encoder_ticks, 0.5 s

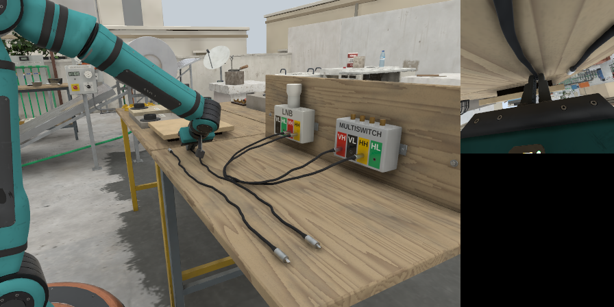R joints -35 3 122 62 60 -112, 455 479 17, -29 73 -62, -93 -36 1, 7. Camera 525 -599 317, 6 95 -30, 100 -8 -3
1655,2082,3432,2757,2731,769,7

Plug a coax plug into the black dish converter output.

1660,2031,3385,2692,2689,947,0
